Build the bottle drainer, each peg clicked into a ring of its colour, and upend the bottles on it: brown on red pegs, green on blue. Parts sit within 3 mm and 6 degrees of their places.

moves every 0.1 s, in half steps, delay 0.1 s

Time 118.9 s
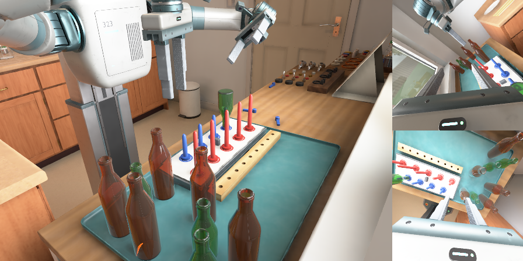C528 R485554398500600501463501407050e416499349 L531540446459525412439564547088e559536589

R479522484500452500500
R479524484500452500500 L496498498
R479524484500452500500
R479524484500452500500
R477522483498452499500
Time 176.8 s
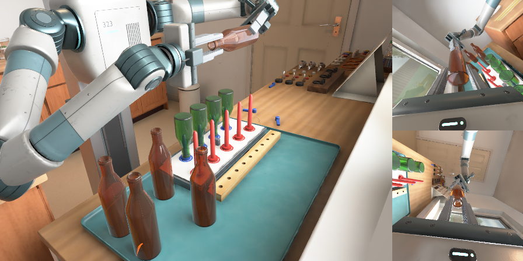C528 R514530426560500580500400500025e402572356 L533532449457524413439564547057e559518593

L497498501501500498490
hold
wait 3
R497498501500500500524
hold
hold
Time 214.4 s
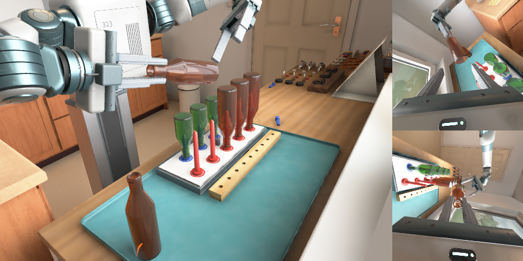C528 R483534388561517578512402512026e360540349 L518535428462542418447563557087e564494566

R521472516524496476500e533564506 L483482479471500520500e518578495
R514480513519498482500e525556507 L482486481477500518500e515568491
R507486510e519540506 L486490487484500512500e510548491
R501492507507498494500e515530505 Le505532493
Re512518503
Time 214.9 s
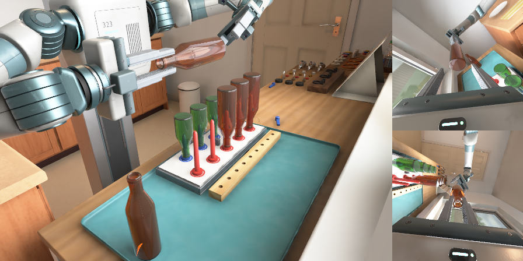C528 R486530390560500580500400500026e364550350 L515532424458524412439564547087e567505565

hold
hold
hold
hold
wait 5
L486498487
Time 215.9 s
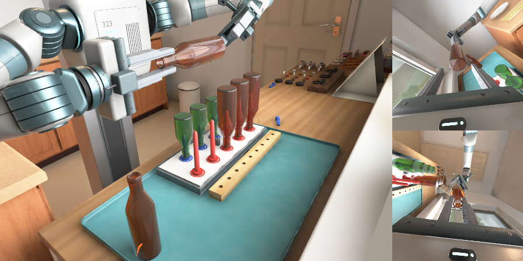C528 R486531390560500580500400500026e365551350 L515532424458524412439564546087e567506565

L473498473
L458496456497500501500
L454498449
L456498452
L463498460
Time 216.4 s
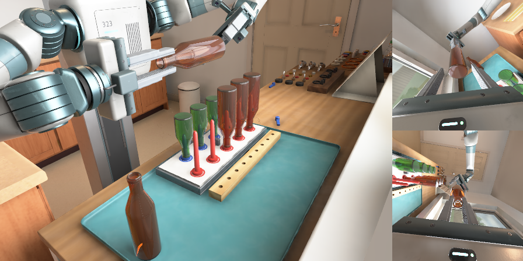C528 R486531390560500580500400500026e365551350 L508532415458523412439564546087e565490551

R498496504 L477498477
L489498491
hold
hold
hold
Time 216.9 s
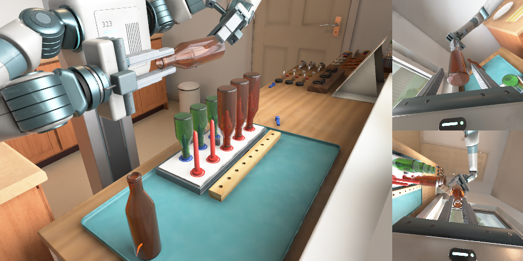C528 R486530390560500580500400500026e365551350 L505532412458523412438564546087e563484544

L498498504500500500460
L498498504500500500460
L498498504500500500460
L498498504500500500460
L498498504500500500490
L498498504500500500490
L498498504500500500490
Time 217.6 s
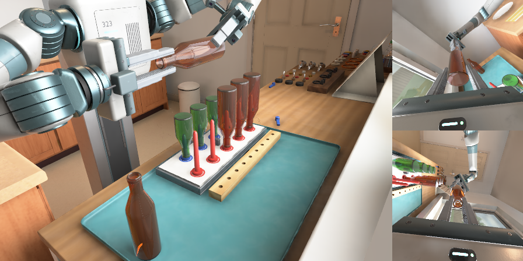C528 R486530390560500580500400500026e364551350 L505532412458523412438564546057e563484544

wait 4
R498498504500500500524
hold
hold
hold
R489498491e497510503 L503496508
R471496467e490520509 L509496519
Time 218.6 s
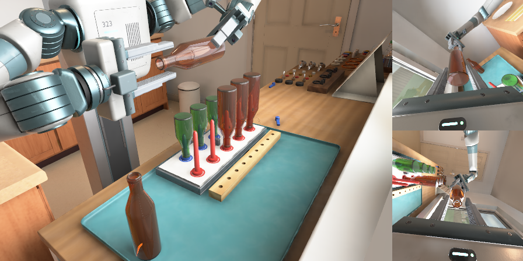C528 R486530390560500580500400500050e364551350 L505532412458524412439564546057e563484545

R464506452493502506500e488518508 L514498523502500496500
R470520454483504514500e490498502 L509500519510500491500
R483534464474504526500 L503500512521500483500
R488540468468506532500 L499504508529500478500
R490542469466506533500 L499504508534500473500
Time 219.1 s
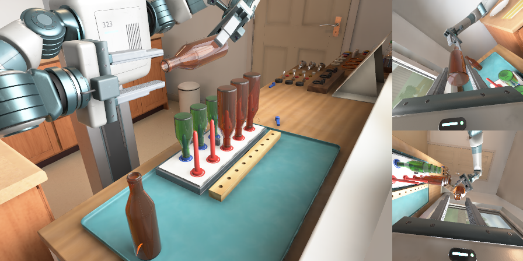C528 R481534381561513578510401509050e362549351 L507533415460533415443564551057e560476547

R490542469466506533500 L500506509536500472500
R490542469466506533500 L502504510536500472500
R490542469466508533500 L504504511536498472500
R488542467466508533500 L503504512534498471500
R487540466466506533500 L503504512534500471500
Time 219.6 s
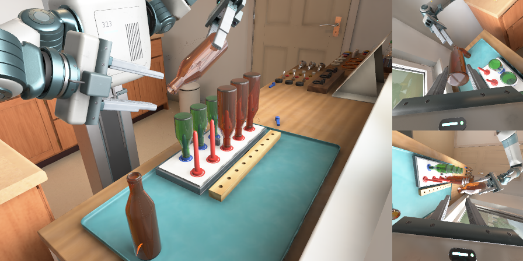C528 R479544373557546568534411532050e363541348 L507535416470562428456558569057e546455539

R487540466466506533500 L503502512536500472500
R486540468465506535500 L503502512536500472500
R488540468465506535500 L503500512536500472500
R486538468466506533500e535474489 L503502512534500471500
R485536465466506533500e535468489 L503502512534500473500
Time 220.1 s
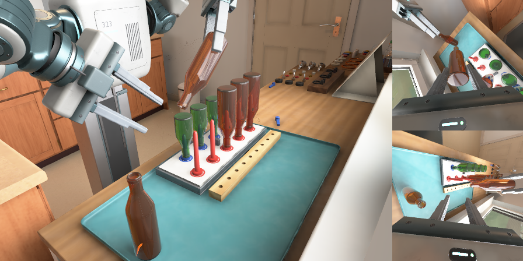C528 R476553365544574551555433550050e370536346 L508536418486585449467545583057e534443528

R483536464466506533500 L505502513534500473500
R483534464466506533500 L504502515536500472500
R485534465466506533500 L504500515536500472500
R483534464464506532500 L503502512536500472500
R483534464466506533500 L501502512534500471500e426484420
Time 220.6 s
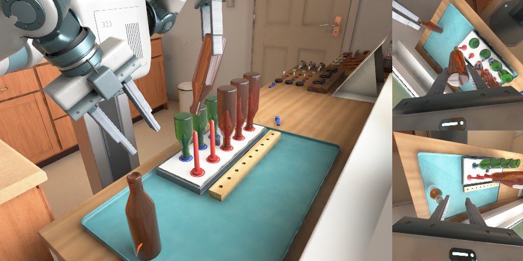C528 R473561357525593528571462560050e378531344 L509537421505596474474526593057e520437513

R483532464466506533500e548484495 L503504512534500471500e423490416
R484528467468506532500e544476495 L504504511534500471500e421496415
R484522471471506527500e535470496 L502510510534500473500e434506416
R489514480479504519500e525474498 L500516504528500477500e444514423
R492508488486502511500e516480498 L498516504520500485500e465518441
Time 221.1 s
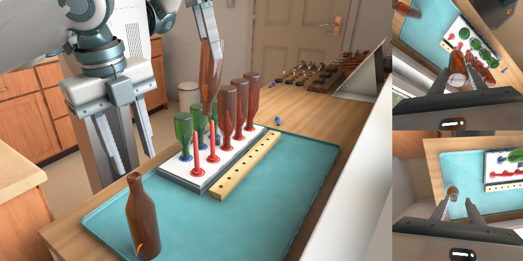C528 R469568349504600505578494562050e386526343 L510539422525597500478505597057e504436496

Re507484499 L498510504510500491500e489518465
R497500501497500503500 L498502504e506514481
Le510510491
hold
hold
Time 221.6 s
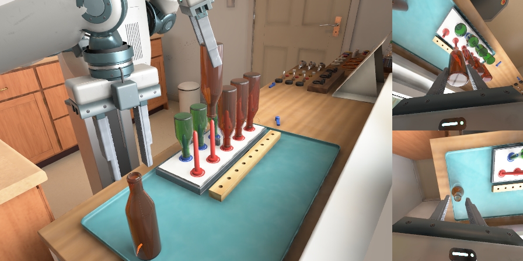C528 R469569348500600500579500562050e387524343 L510541422530595507478500597057e503438493

hold
hold
hold
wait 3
R500510504 L498518504
R500522504 L499542502499500497500
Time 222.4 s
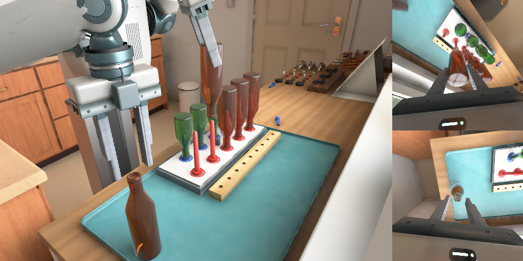C528 R469569348500600500579500562050e387524343 L510541422530595507478500597057e504438492

R500532504 L498578504e520536461
R498534504 L499602502e537556451
R498532504 L498618504e558576447
R500530504 L499620502e553580445
R500530504 L498604504e547574453
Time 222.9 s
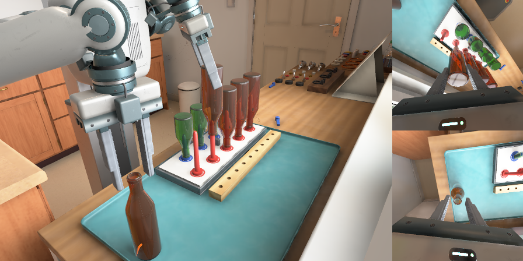C528 R469576348500600500579500562050e386527343 L510561422531595507478500597057e511449483

R498528504 L498584504e541566461
R498518504 L498558505e532550472
R498508504 L498538504e520536480
L498518504e507520488
Le503512493
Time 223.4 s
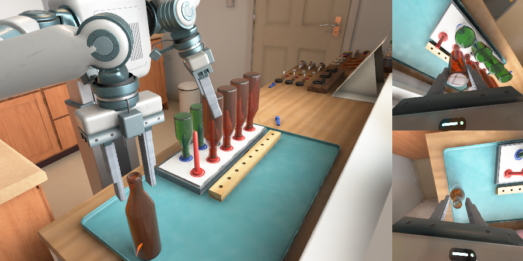C528 R469581348500600500579500562050e385529343 L510576422531595507478500597057e516458478

hold
hold
L501506503
hold
hold
